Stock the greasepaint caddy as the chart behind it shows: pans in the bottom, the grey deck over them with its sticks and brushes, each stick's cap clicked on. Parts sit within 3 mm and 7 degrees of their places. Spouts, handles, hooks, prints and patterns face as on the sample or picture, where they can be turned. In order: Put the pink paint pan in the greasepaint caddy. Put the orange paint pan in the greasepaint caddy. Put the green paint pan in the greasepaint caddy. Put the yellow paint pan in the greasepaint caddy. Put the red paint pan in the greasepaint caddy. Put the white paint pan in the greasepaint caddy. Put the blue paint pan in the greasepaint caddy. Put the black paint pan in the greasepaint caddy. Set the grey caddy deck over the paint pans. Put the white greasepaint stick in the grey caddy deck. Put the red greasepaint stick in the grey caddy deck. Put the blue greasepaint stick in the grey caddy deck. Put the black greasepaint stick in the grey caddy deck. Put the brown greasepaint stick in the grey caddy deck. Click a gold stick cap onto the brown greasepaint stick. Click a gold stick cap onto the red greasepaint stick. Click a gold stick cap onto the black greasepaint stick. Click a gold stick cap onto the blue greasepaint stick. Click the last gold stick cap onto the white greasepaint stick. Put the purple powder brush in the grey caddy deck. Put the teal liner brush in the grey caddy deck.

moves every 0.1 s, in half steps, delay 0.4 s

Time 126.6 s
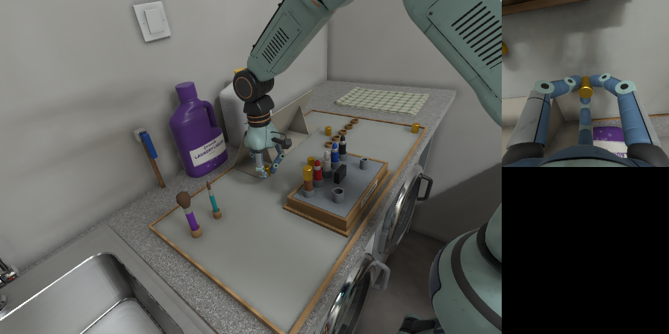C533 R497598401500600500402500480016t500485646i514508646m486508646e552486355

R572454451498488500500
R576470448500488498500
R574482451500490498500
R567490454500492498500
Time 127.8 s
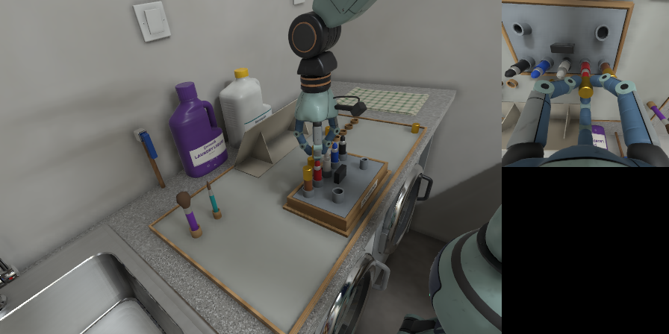C533 R528579381500600500407500464016t500485646i514508646m486508646e581467333

R502518500t500520488i474484481m526485481
R502524500t500525484i469481474m531482474
R500526500t500525484m531482475
R500526500
R500522500i469482475
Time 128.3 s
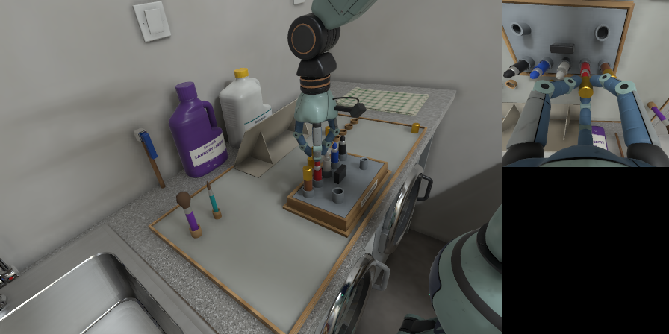C533 R528581381500600500407500464015t500485646i514508646m486508646e580467333

R500522500
R500522500
R500524500
R500528500
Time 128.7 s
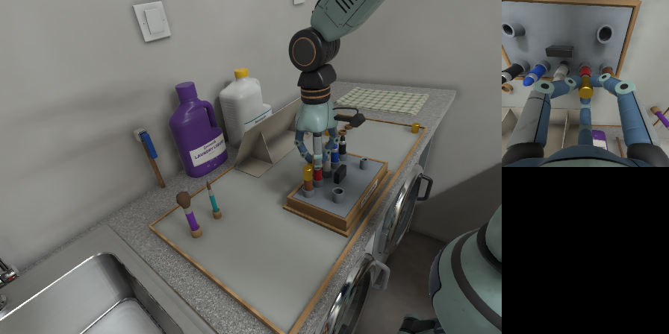C533 R528586381500600500407500464014t500486645i513508645m487508645e577468336

hold
hold
R500512500
R500502500
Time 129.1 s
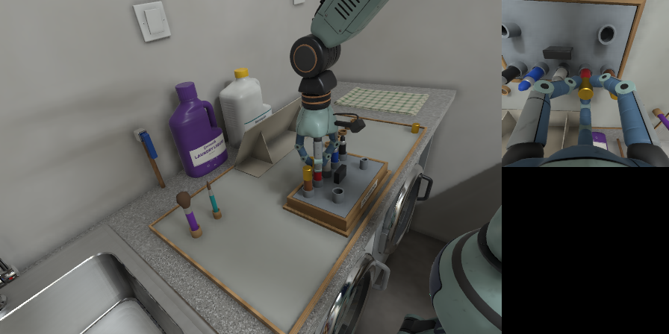C533 R528588381500600500407500464014t500485645i513507645m487507644e576469337

R500494500
R500488500
R500486500
hold
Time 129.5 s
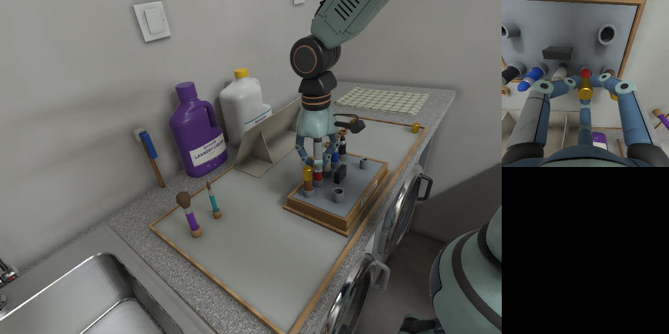C533 R528588381500600500407500464014t500485645i513507645m487507644e577469336

hold
hold
R500504500t500521488i474486482m525486482
R500510500t500516492i479489487m520489488
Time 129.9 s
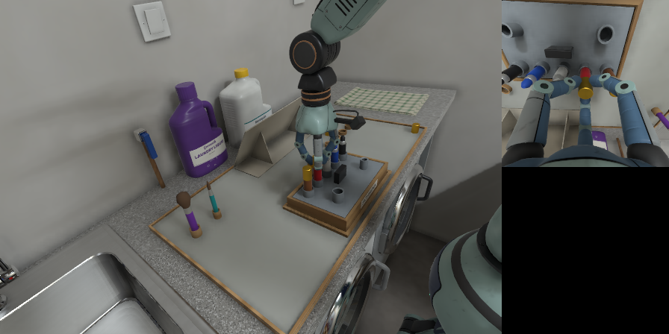C533 R528585381500600500407500464014t500485645i513507645m487507645e578468335

R500512500t500513494i483491490m517491491
R500508500t500511495i485492492m514492492
R500504500t500510496i488493494m513493494
Rt500509496i489494494m511494494
Rt500508496i490495495m510495495
